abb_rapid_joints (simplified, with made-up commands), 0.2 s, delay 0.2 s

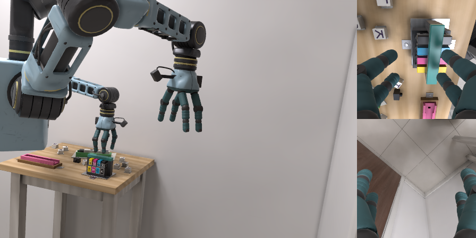R joints -4 135 17 109 -45 84 115, 400 -314 1134, 0 0 -100, 0 100 0, 112, tips 19 -66 131, 19 66 131, -19 66 131, -19 -66 131. L joints 93 68 -100 122 -93 83 -83, 403 255 911, 0 0 -100, -72 -70 1, 56, tips 19 40 132, 19 -32 131, -19 -33 131, -19 38 133. Torso joints 682. Base. Camera -35 -1015 1269, 52 84 -15, 85 -51 11
T_ROB_R: MoveAbsJ [-4.4,134.7,16.7,108.7,-44.7,84.2,115.0], v10, fine, tool0;
T_ROB_R: g_MoveTo 111.7;
T_ROB_R: Set_thumb [18.6,-65.8,131.2];
T_ROB_R: Set_index [18.6,65.7,131.2];
T_ROB_R: Set_middle [-18.6,65.7,131.2];
T_ROB_R: Set_ring [-18.6,-65.7,131.2];
T_ROB_L: MoveAbsJ [92.5,68.4,-100.0,121.5,-93.0,82.9,-82.6], v10, fine, tool0;
T_ROB_L: g_MoveTo 56.2;
T_ROB_L: Set_thumb [19.1,39.9,131.9];
T_ROB_L: Set_index [18.6,-32.5,131.2];
T_ROB_L: Set_middle [-18.6,-32.8,130.9];
T_ROB_L: Set_ring [-18.6,38.2,132.7];
Set_torso [682.0];
Set_base [0.0,0.0,0.0];

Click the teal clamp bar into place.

T_ROB_R: MoveAbsJ [-4.4,134.7,16.7,108.7,-44.8,84.1,115.0], v10, fine, tool0;
T_ROB_L: MoveAbsJ [103.6,65.7,-93.7,119.2,-81.0,94.8,-82.2], v300, fine, tool0;
T_ROB_L: g_MoveTo 50.3;
T_ROB_L: Set_thumb [19.0,33.1,130.8];
T_ROB_L: Set_index [18.6,-33.0,131.3];
T_ROB_L: Set_middle [-18.6,-33.6,131.0];
T_ROB_L: Set_ring [-18.6,33.2,130.7];
Set_base [-0.2,0.2,0.0];
